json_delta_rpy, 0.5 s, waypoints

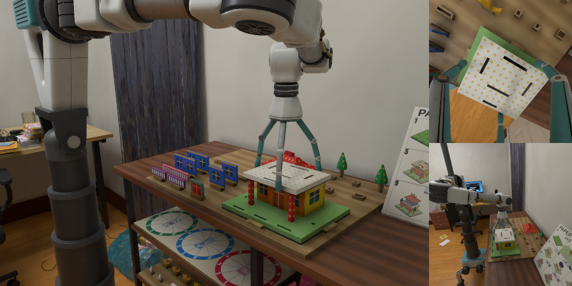R 416 -400 115, 0 1 -100, 0 -100 -1, 175, tips 0 -94 200, 81 48 200, -83 48 199. Base. Camera -267 -931 432, 62 74 -26, 76 -65 -4

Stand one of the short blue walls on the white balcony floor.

{"arm": {"position": {"x": 1.4, "y": 7.4, "z": 22.8}, "rotation": {"roll": 0.1, "pitch": 0.1, "yaw": 4.4}, "thumb": {"thumb_x": 0.0, "thumb_y": -2.3, "thumb_z": -1.0}, "index": {"index_x": 2.0, "index_y": 0.0, "index_z": 0.0}, "middle": {"middle_x": -0.1, "middle_y": 0.2, "middle_z": 0.1}}, "base": {"forward": 0.0, "left": -0.1, "turn_left": 0.0}}
